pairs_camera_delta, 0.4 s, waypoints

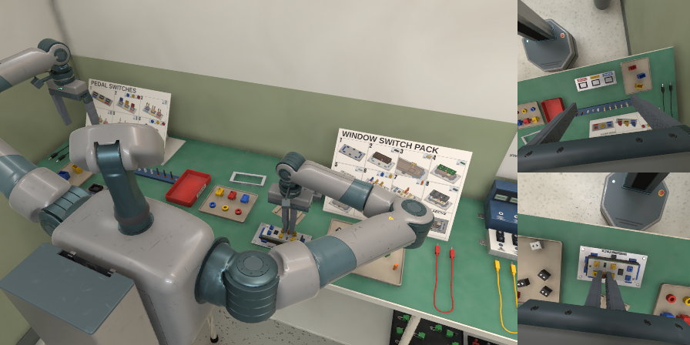R 99 184 1233, 3 77 64, -93 -21 29, 10. L -607 -162 1295, 3 77 64, -91 -25 34, 128. Base. Camera 992, -3 -77 -64

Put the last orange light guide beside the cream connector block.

R: position x=+13 y=-10 z=-15 rotation rx=+0.1 ry=+0.4 rz=+0.2 grip=+1 | L: position x=+0 y=+0 z=+0 rotation rx=+0.1 ry=+0.0 rz=+0.0
